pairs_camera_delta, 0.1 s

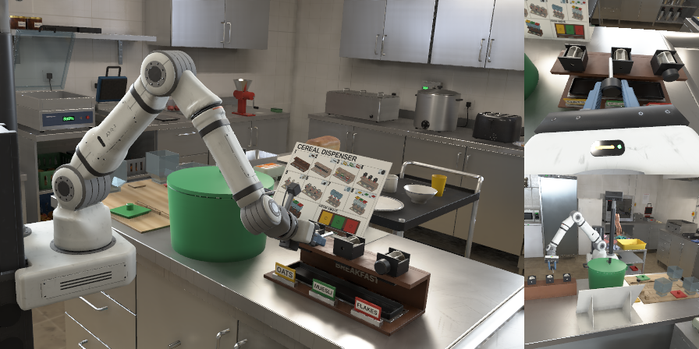R 127 161 1304, 58 33 74, 77 8 -64, 34. Base. Camera 641, 5 -97 -25

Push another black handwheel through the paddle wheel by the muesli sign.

position x=+3 y=+28 z=-11 rotation rx=+4.5 ry=+2.1 rz=+2.7 grip=-34 | base forward=+0 left=+0 turn_left=+0.0
